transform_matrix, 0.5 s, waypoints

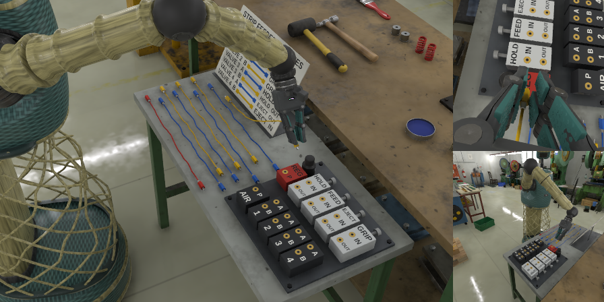R 847 -268 907, 14 -52 -84, -99 -16 -7, 14. Base. Camera 431 -1490 2052, 12 72 -69, 99 -16 0
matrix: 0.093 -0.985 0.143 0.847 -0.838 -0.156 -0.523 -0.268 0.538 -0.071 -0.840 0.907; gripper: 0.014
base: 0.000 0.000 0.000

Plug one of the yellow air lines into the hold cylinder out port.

matrix: 0.027 -0.998 0.053 0.858 -0.998 -0.029 -0.047 -0.359 0.048 -0.052 -0.997 0.912; gripper: 0.000
base: 0.000 0.000 -0.001
